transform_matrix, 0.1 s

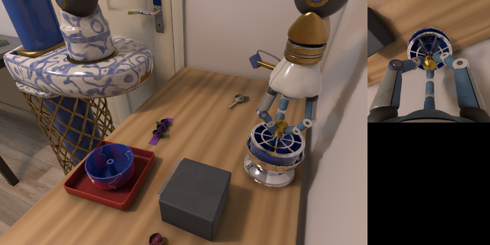R 658 -99 942, -1 1 -100, 83 56 0, 21, tips 0 -18 146, 20 7 146, -13 12 145. Base. Camera 643 -525 1256, -35 70 -62, 90 43 -3
matrix: -0.561 0.828 -0.006 0.658 0.828 0.561 0.006 -0.099 0.008 -0.002 -1.000 0.942; gripper: 0.021; thumb: 0.000 -0.018 0.146; index: 0.020 0.007 0.146; middle: -0.013 0.012 0.145
base: 0.000 0.000 0.000

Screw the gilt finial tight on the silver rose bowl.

matrix: -0.539 0.842 -0.006 0.657 0.842 0.539 0.006 -0.097 0.008 -0.002 -1.000 0.939; gripper: 0.007; thumb: 0.000 0.001 0.136; index: -0.009 -0.002 0.130; middle: 0.004 -0.006 0.132
